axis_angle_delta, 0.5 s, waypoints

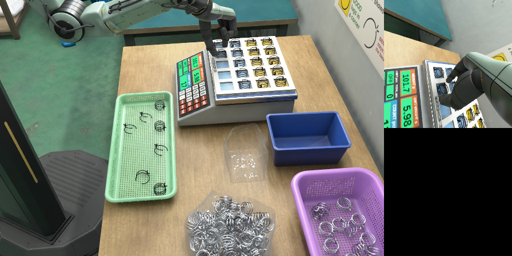R 361 -575 151, -5 -19 -98, 97 -23 0, 21, tips 20 29 149, 20 84 150, 8 54 86, -13 49 79. Base. Camera -580 -956 822, 62 33 -71, 43 -90 -4

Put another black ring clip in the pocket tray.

position: -7.6 2.5 2.3; rotation: 0.11 -0.13 0.98 1.3; gripper: 2.1; thumb: 0.0 0.0 0.0; index: 0.0 0.0 0.0; middle: -0.1 0.0 0.4; ring: 0.0 0.0 0.1
base: 0.0 0.0 0.0
